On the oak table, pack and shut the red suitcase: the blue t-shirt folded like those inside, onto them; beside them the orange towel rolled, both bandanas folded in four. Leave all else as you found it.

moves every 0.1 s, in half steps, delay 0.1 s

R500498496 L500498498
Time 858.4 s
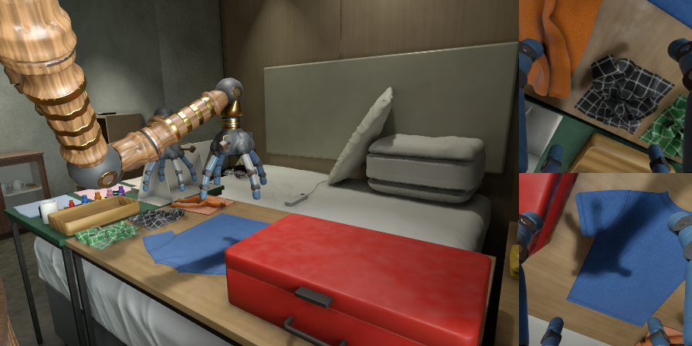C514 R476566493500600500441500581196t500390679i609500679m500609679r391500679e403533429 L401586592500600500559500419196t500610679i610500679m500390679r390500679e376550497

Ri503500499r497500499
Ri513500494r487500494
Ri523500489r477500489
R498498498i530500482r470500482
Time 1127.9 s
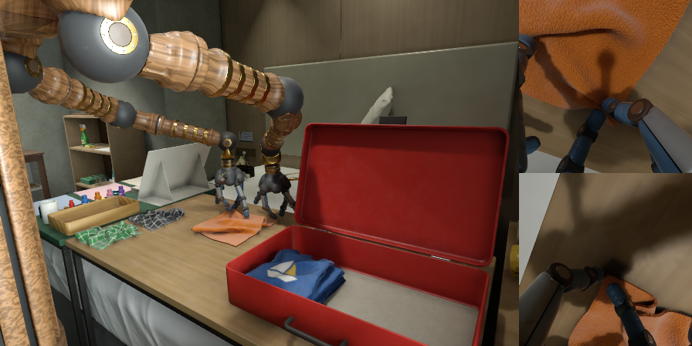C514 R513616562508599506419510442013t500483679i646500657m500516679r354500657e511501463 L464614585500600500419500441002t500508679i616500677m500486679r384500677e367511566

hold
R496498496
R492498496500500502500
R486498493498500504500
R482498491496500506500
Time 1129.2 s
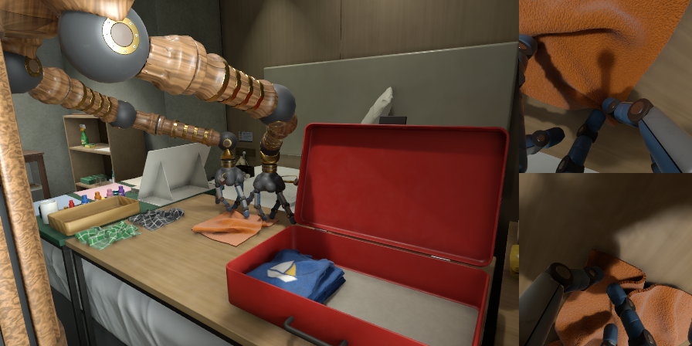C514 R503617560492600495420491441013t500483679i646500657m500516679r354500657e505506466 L464614585500600500419500441002t500508679i616500677m500486679r384500677e367511566

R500508496498500502500
R500506496
hold
R498500496
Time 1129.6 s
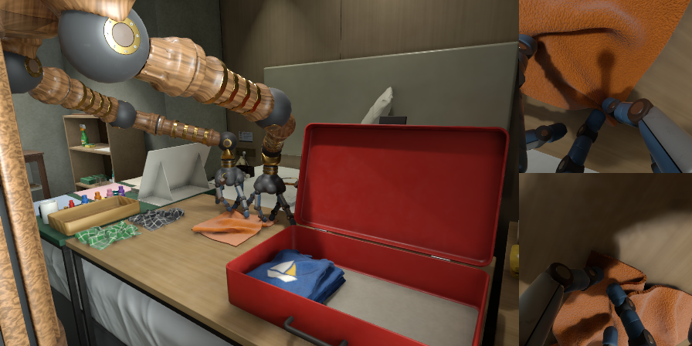C514 R503618560491599494420489441013t500484679i646500657m500516679r354500657e503507467 L464614585500600500419500441002t500508679i616500677m500486679r384500677e367511566

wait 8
R500500496
hold
hold
Rt500497500m500503500
R498500496t500490500m500509500
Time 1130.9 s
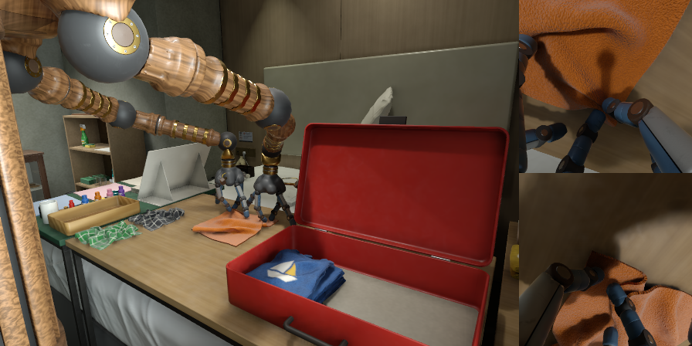C514 R503618560491599494420490441013t500484678i646500657m500516679r354500657e503507467 L464614585500600500419500441002t500508679i616500677m500486679r384500677e367511566

R496500494t500483500m500514500
R496498494t500476500m500518500
R498498494t500475500m500518500
R498500496t500480500m500510500
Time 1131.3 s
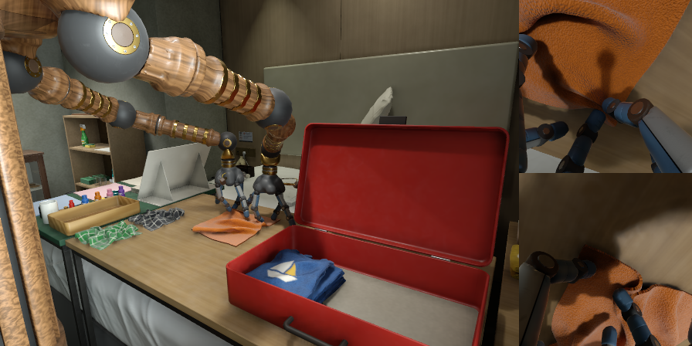C514 R502618559492599494420490441052t500462676i646500657m500534678r354500657e504507466 L464614585500600500419500441002t500508679i616500677m500486679r384500677e367511566

R496500496t500487501m500504501
R496500494t500499501i499500501m500493498r501500501
R498498494t500513498i494500505m500480492r506500505
R498500494t500522494i492500506m500471485r508500506
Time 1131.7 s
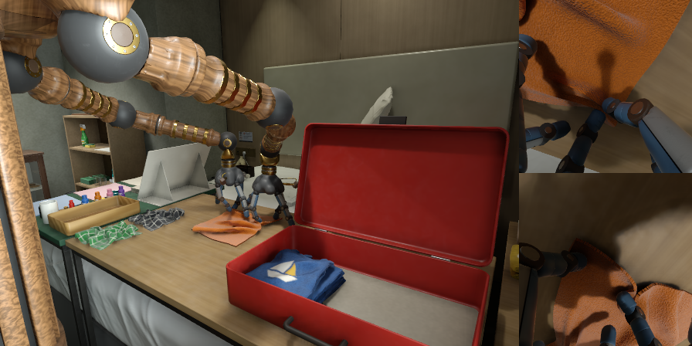C514 R501618559492599494420490441051t500459676i644500659m500529676r356500659e505507466 L464614585500600500419500441002t500508679i616500677m500486679r384500677e367511566

R496500492t500521493i492500506m500474486r508500506
Rt500511496i492500506m500488494r508500506
R498496494t500487508i506500495m500528513r494500495
R496498494r492500494
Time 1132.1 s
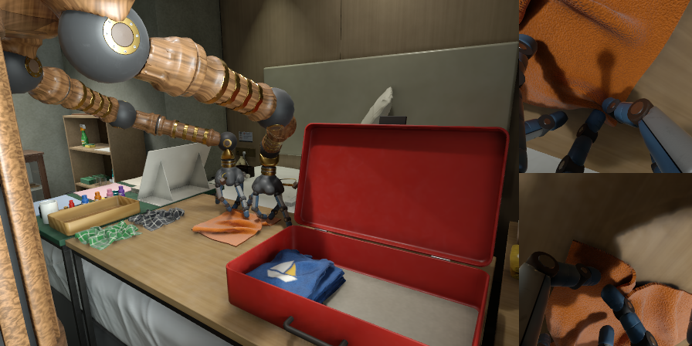C514 R501619558491599494420490441019t500475673i637500665m500513668r363500665e505507466 L464614585500600500419500441002t500508679i616500677m500486679r384500677e367511566

R496500494i508500494r492500494
R496500494t500494502i504500497r495500497
Rt500494502i502500498m500505502
R496502494t500494501i501500499
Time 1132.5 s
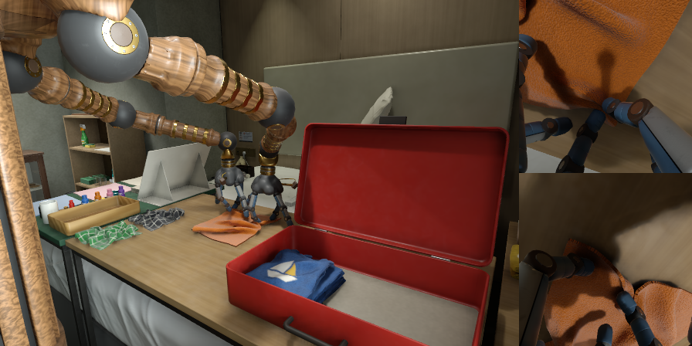C514 R500618558492599494420490441051t500466677i645500658m500536678r353500657e506507465 L464614585500600500419500441002t500508679i616500677m500486679r384500677e367511566

Rt500495500m500504502
R496500494
Rt500495501
Rt500496502
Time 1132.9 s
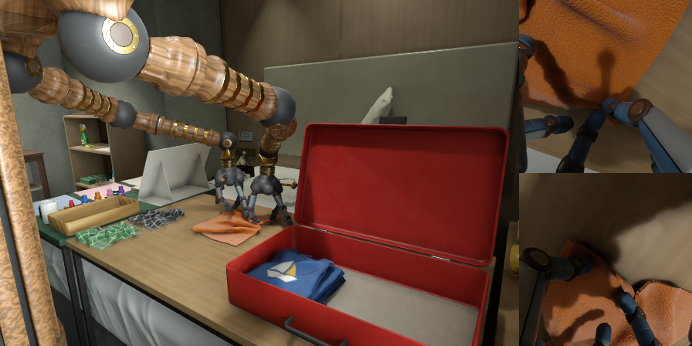C514 R500618557492599494420490441054t500463676i646500657m500537679r355500658e506507465 L464614585500600500419500441002t500508679i616500677m500486679r384500677e367511566

hold
Rt500497502
Rt500497503m500503501
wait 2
Rt500496502m500504501
hold
R500498496t500500501m500499500
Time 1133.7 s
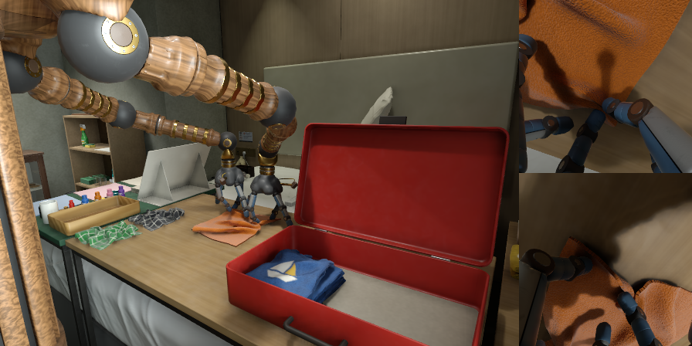C514 R500618557492599494420490441055t500464678i646500657m500538679r355500658e506507465 L464614585500600500419500441002t500508679i616500677m500486679r384500677e367511566

Rt500502499i499500501m500494498
R498498496t500509496i495500504m500485494r503500502
R498492498t500514494i492500506m500478490r507500506
R502486500t500511496i492500506m500484493r509500507
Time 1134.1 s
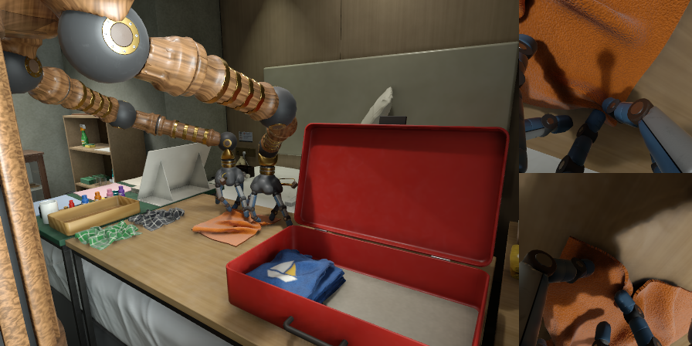C514 R500618558491599494420489441032t500473675i641500661m500524673r360500663e507506465 L464614585499600500419500441002t500508679i616500677m500486679r384500677e367511566

R506486504504498496500t500504499i492500506m500494498r507500505
R508492510506498494500t500488505i507500495m500517508r489500491
R508496510504498494500t500488506r484500487
hold
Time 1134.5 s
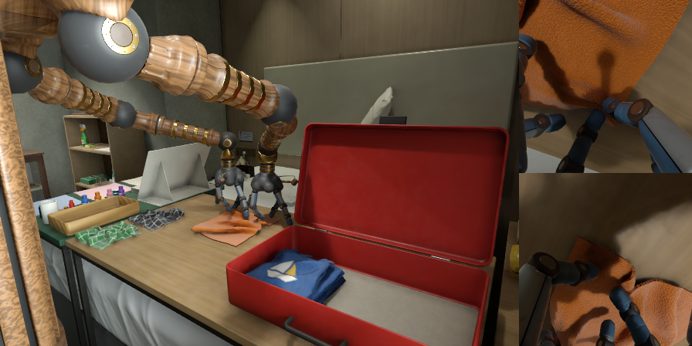C514 R501616560495600496420494440043t500468678i643500660m500530677r359500662e507505465 L464614585500600500419500441002t500508679i616500677m500486679r384500677e367511566

Rm500505502r495500496
Ri501500499r499500499
hold
R498500496
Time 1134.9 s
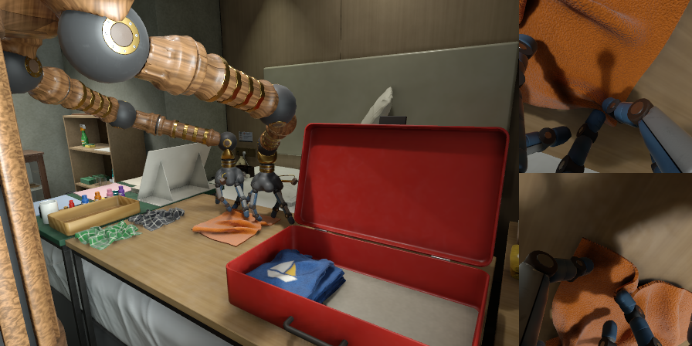C514 R501616560495600497420494440050t500465679i646500658m500534679r354500658e507505465 L464614585500600500419500441002t500508679i616500677m500486679r384500677e367511566

R498502496
R498504496
R500504496
R500504496
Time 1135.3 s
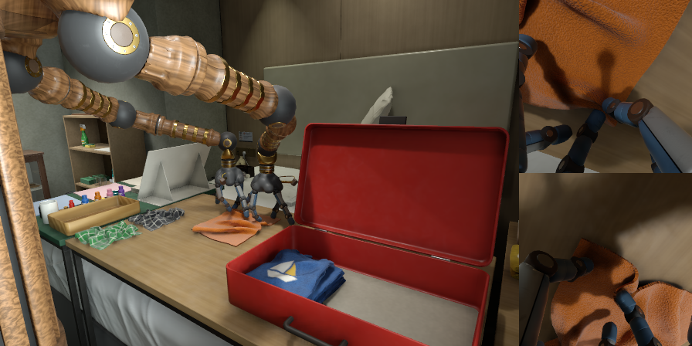C514 R501617560495600496420494440050t500465679i646500658m500534679r354500657e506506465 L464614585500600500419500441002t500508679i616500677m500486679r384500677e367511566

R500502496
R498502498
hold
R498498496
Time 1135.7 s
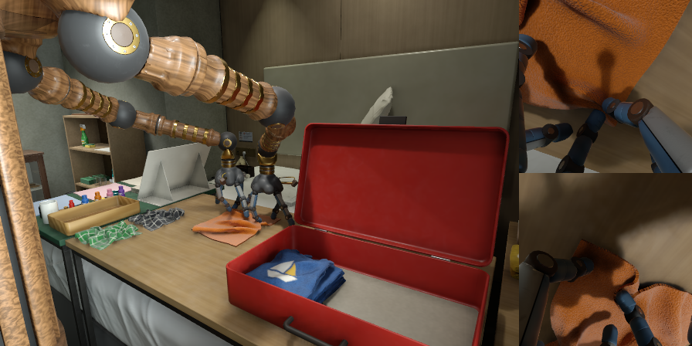C514 R501618560495600496420494440050t500465679i646500658m500534679r354500657e506506466 L464614585500600500419500441002t500508679i616500677m500486679r384500677e367511566

hold
hold
R500500496
R500502496
R500502496
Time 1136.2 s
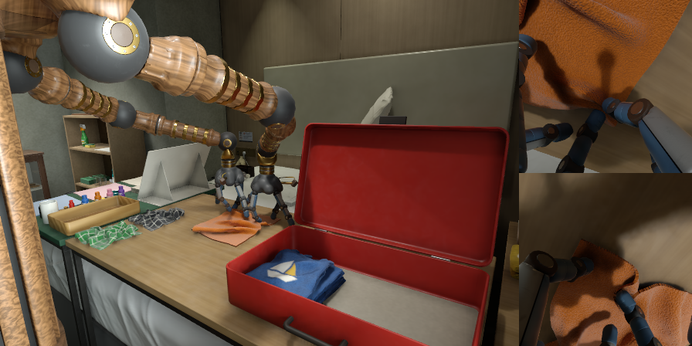C514 R501618560495600497420494440050t500466679i646500658m500534679r354500657e506507465 L464614585500600500419500441002t500508679i616500677m500486679r384500677e367511566

R498502496m500501500
hold
R498504496
Rt500499500
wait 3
R498498496t500498500m500500501
R498494496
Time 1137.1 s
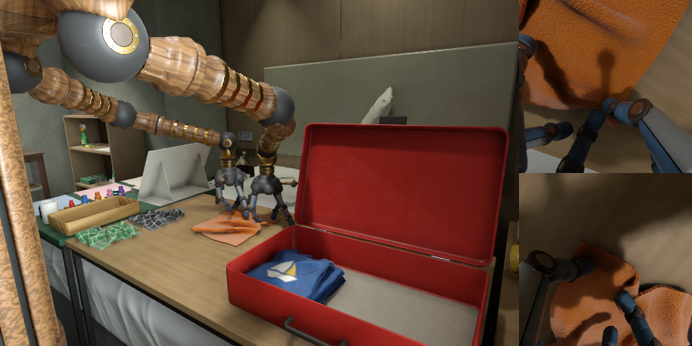C514 R501618560496600497420495440050t500466678i646500658m500535679r354500657e506507465 L464614585500600500419500441002t500508679i616500677m500486679r384500677e367511566

R500486496 L500498500
R500480496t500499501
R500476496t500501501 L500496502
R500476498500502500500t500501500 L500496502
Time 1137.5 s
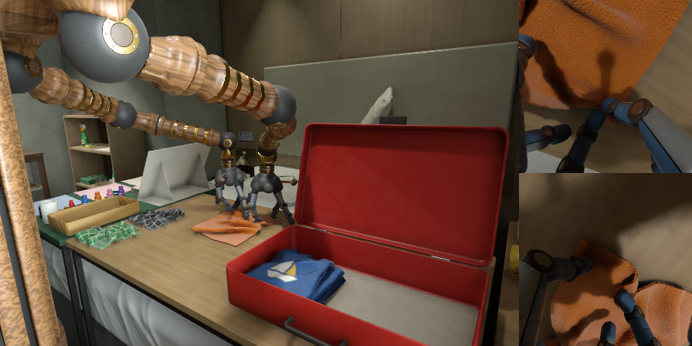C514 R501616560495600497420494440052t500464679i646500658m500535679r354500657e507505465 L464614585499600500419500441002t500508679i616500677m500486679r384500677e367511566

R502482506502506496500 L500498504
R503490514504508494500 L500498504
R501496514504508496500m500500499 L500498504
R502500510502508496500 L500498504
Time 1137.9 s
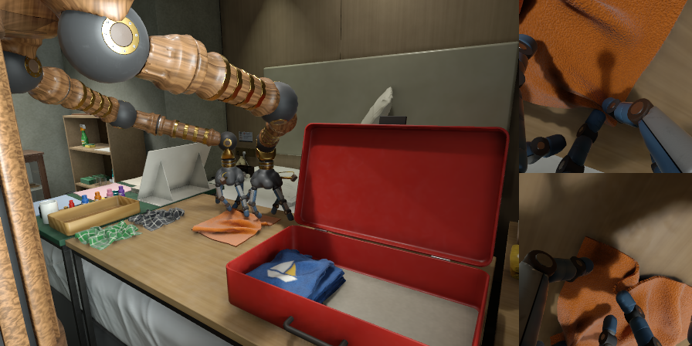C514 R502613562498600499418497443050t500465679i646500658m500535679r354500657e507504466 L464614587500600500419500441002t500508679i616500677m500486679r384500677e367511566

R502510502502504496500 L500498504
R500520498 L500498502
R500522496 L500498500
R500518496 L500496500
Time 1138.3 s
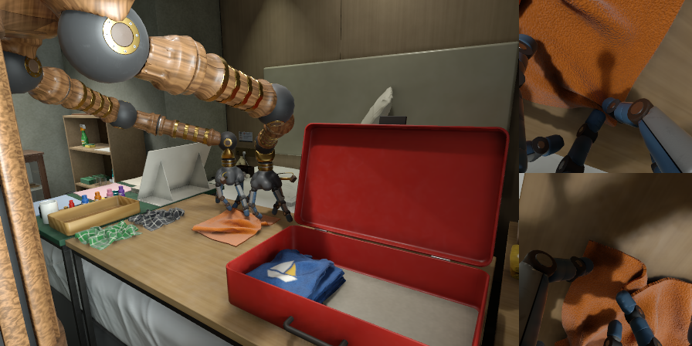C514 R502616564499600500416499446050t500465679i646500658m500535678r354500657e505506467 L464614588500600500419500441002t500508679i616500677m500486679r384500677e367511565

R498512496 L500496500
R498508496 L500498500
hold
R500502498m500501501
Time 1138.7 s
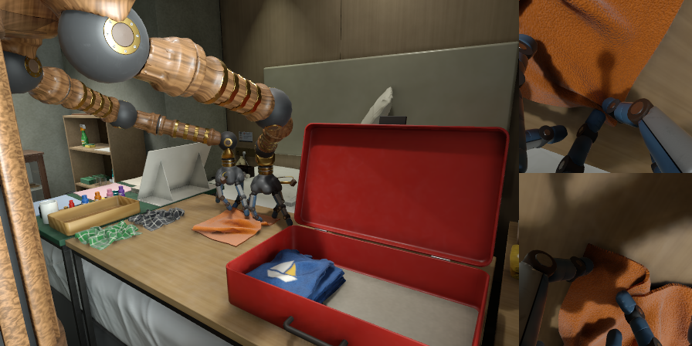C514 R502619564499600500416499446050t500465679i646500658m500534678r354500657e504507467 L464614589500600500419500441002t500508679i616500677m500486679r384500677e368511565

hold
hold
Rt500502501m500499501
Rt500504501m500496501
Rt500505500
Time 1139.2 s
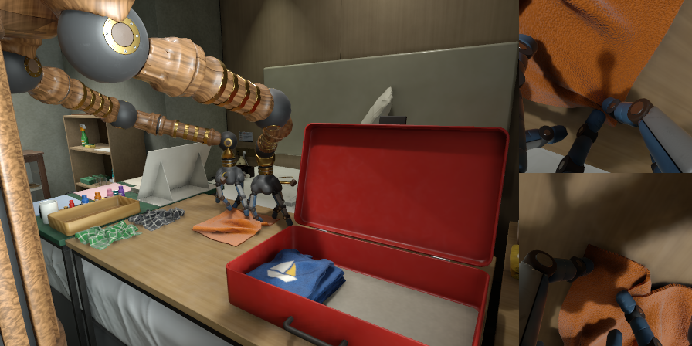C514 R502619564499600500416499446048t500466679i646500658m500534679r354500657e503508467 L464614588500600500419500441002t500508679i616500677m500486679r384500677e368511565

Rt500506500m500495500
Rt500505500m500494500
R500504496t500505500m500494500
Rt500505500m500494500
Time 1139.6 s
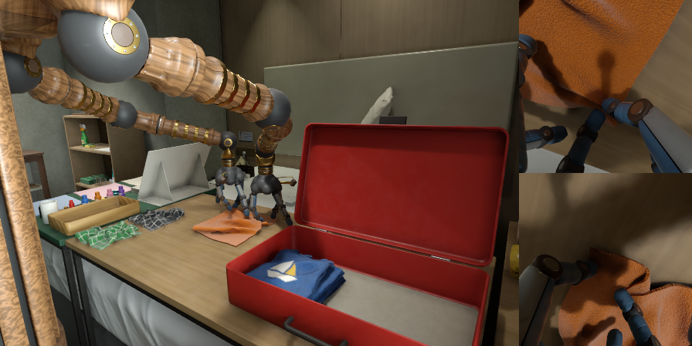C514 R502619564499600500416499446035t500473679i646500658m500528679r354500657e503508467 L464614589500600500419500441002t500508679i616500677m500486679r384500677e368511565

Rt500505500m500494500
R500502494t500505500m500494500
Rt500505500m500494500
Rt500505500m500494500
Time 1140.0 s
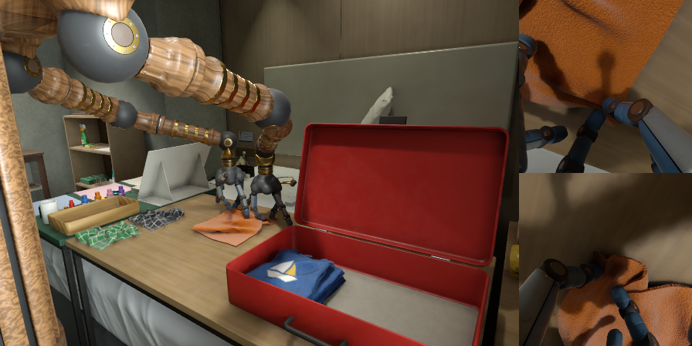C514 R502619564499600500416499446022t500480679i646500658m500522679r354500657e503508467 L464614589500600500419500441002t500508679i616500677m500486679r384500677e368511565

Rt500505500m500494500
R500504496t500505500m500494500
Rt500505500m500494499
R500502496t500505500m500496499
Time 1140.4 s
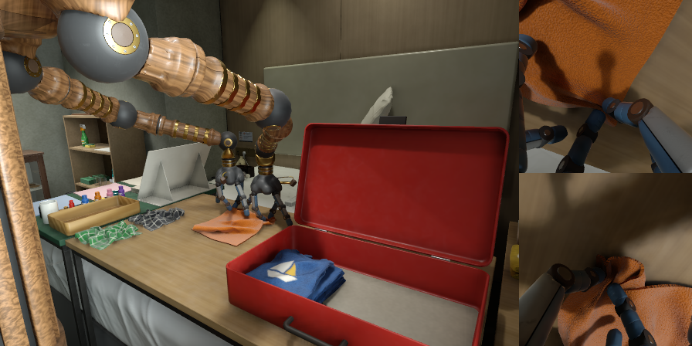C514 R502619564499600500416499446009t500487679i646500658m500515679r354500657e503508467 L464614588500600500419500441002t500508679i616500677m500486679r384500677e368511565

Rt500505500m500500499
Rt500505500
Rt500506500
Rt500503499m500498499
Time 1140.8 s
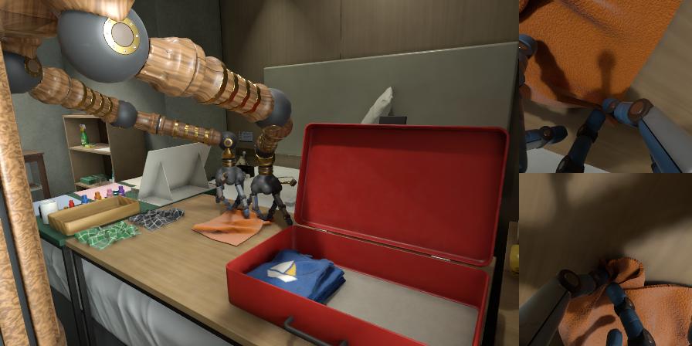C514 R502619564499600500416499446004t500492680i646500658m500516679r354500657e503508467 L464614588500600500419500441002t500508679i616500677m500486679r384500677e368511565

R498504494t500506496i497500503m500489495r502500502
Rt500511492i493500506m500481490r506500505
Rt500515490i493500506m500477487r508500506
Ri492500506r508500506
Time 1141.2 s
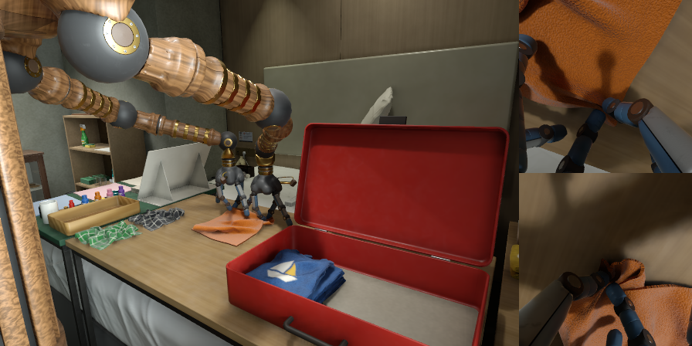C514 R502619564500600500416500446001t500493679i641500662m500514678r358500661e504508467 L464614588500600500419500441002t500508679i616500677m500486679r384500677e368511565

Ri492500506r508500506
R500504496i492500506r508500506
Ri492500505r508500505
Ri492500505r508500505
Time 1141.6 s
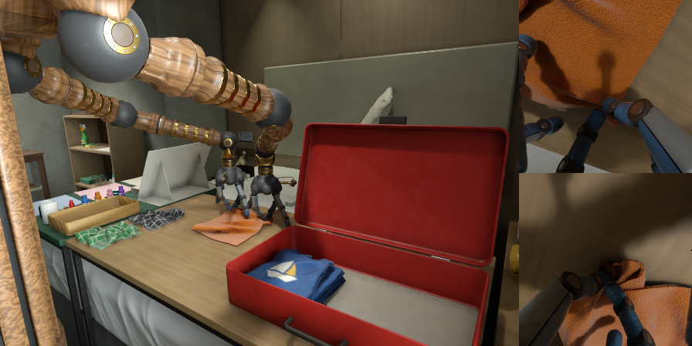C514 R502619564499600500416499446000t500493679i632500669m500513678r368500668e503508467 L464614588500600500419500441002t500508679i616500677m500486679r384500677e368511565

Ri493500504r508500505
R500502496i493500504r509500505
Ri494500503r507500504
Ri495500502r505500502
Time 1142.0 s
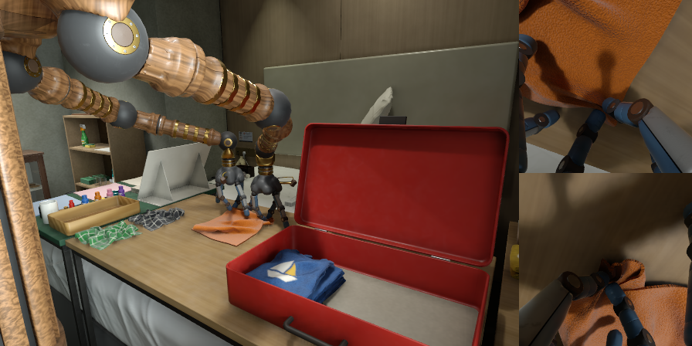C514 R502619564499600500416499446000t500493679i623500674m500513678r378500675e503508467 L464614588500600500419500441002t500508679i616500677m500486679r384500677e368511565

R500504496i496500502r504500501
Ri496500502r503500501
Ri496500501r502500501
R500502496
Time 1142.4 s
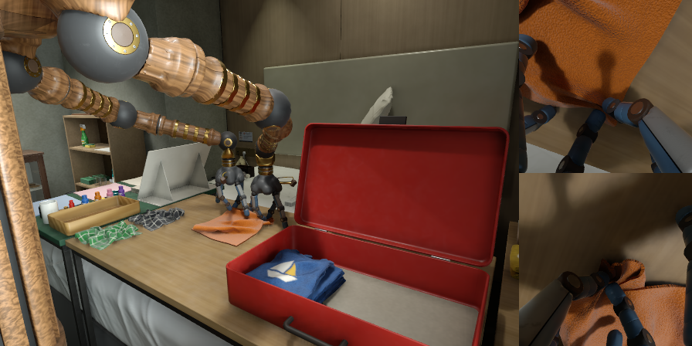C514 R502619564499600500416499446000t500493679i615500677m500513678r384500677e503508467 L464614588500600500419500441002t500508679i616500677m500486679r384500677e368511565

Ri499500500
R500504496
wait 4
R500502496
hold
hold
R500496496 L500490498
R500486496 L500482498
R500474496 L500474498
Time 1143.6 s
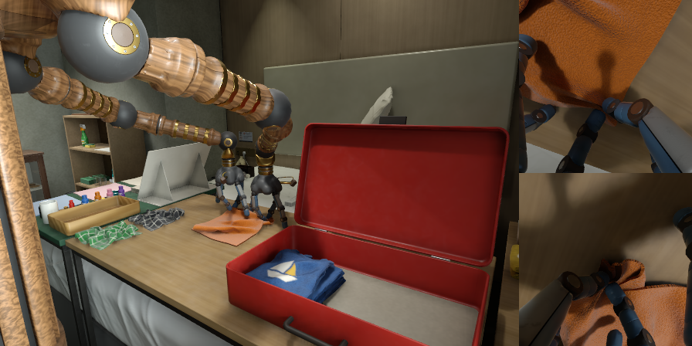C514 R502618564499600500416499445000t500493679i615500677m500513678r384500677e504507467 L464613589500600500419500441002t500508679i616500677m500486679r384500677e367510566

R500462496 L498466496
R498454494 L498458498
R500448496 L500454498500502500500e506476506
R500446496 L502454498
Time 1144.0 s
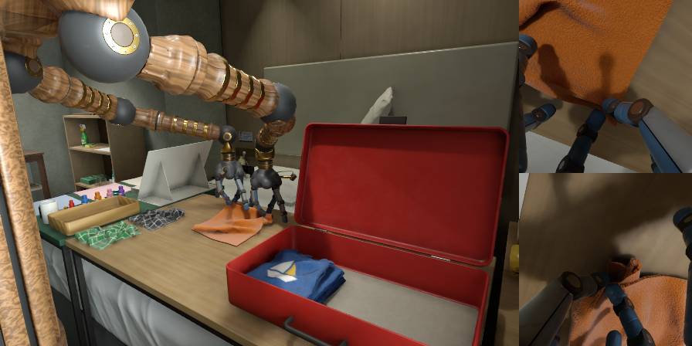C514 R502610564500600500416500446000t500493679i615500677m500513678r384500677e508502465 L464606589500600500419500442002t500508679i616500677m500486679r384500677e365506567

R500450496e504474504 L502454498
R502450496e504472504 L502456498
R500448496 L502454500500502500500
R500448496500498500500 L504454500
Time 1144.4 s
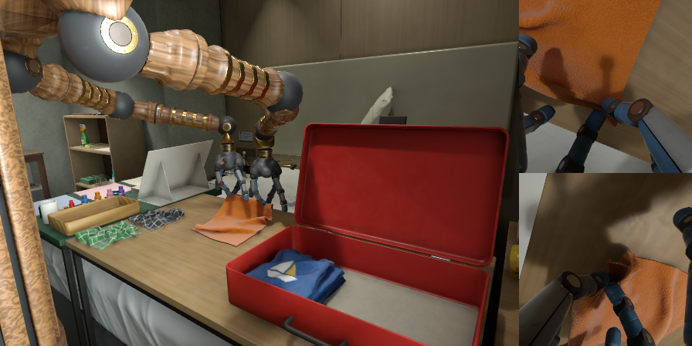C514 R502599564500600500416500446000t500493679i615500677m500513678r384500677e512495463 L465596589500600500418500442002t500508679i616500677m499486679r384500677e364501569

R500448494 L504454500
R502448494 L504456500500502500500
R502450494e500476504 L504456502e512474505
R502454494e500476506 L504458502e514476503
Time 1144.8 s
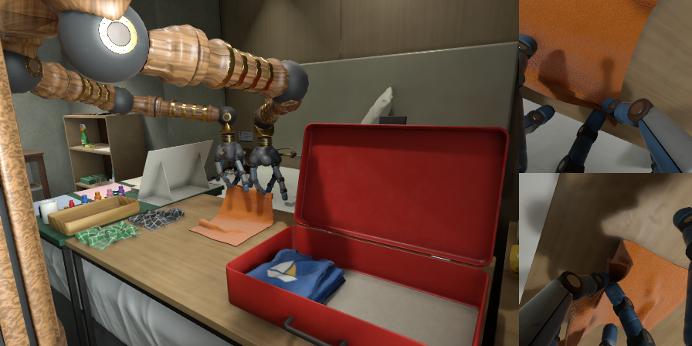C514 R502588563500600500417500445000t500493679i615500677m500513678r384500677e515489462 L466586590500600500417500444002t500508679i616500677m499486679r384500677e364495570

R502458494 L504462500
R502470494 L502472498
R502478496500498500500 L502482498500502500500
L502490498
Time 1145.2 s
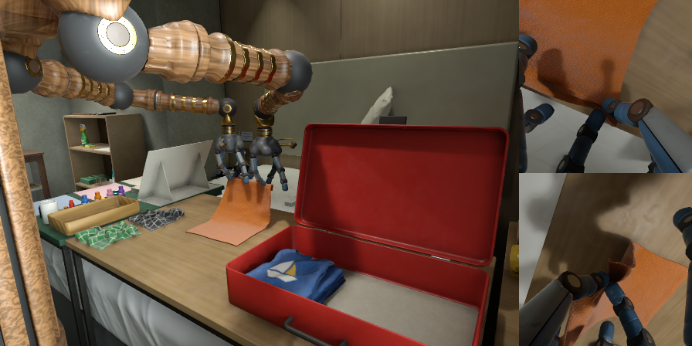C514 R503580563500600500417500445000t500493679i615500677m500513678r384500677e516485461 L466580590500600500417500444002t500508679i616500677m499486679r384500677e364492571

R500496496
hold
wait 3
R500500498
hold
